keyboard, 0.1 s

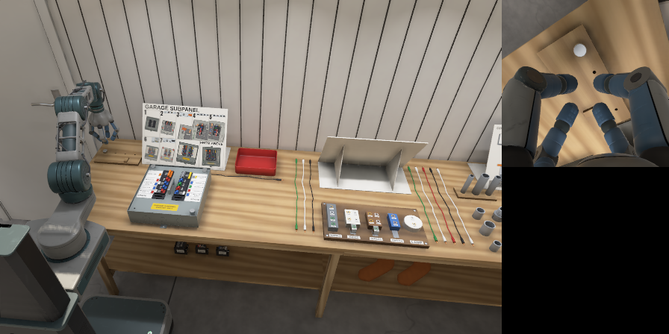R -705 1023 1415, 0 100 -1, 99 0 16, 33, tips 0 -26 157, 26 0 158, 0 26 158, -26 0 157. Base. Camera 1939, 1 65 76, 100 -1 0

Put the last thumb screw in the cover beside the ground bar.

> a10 f8 w3
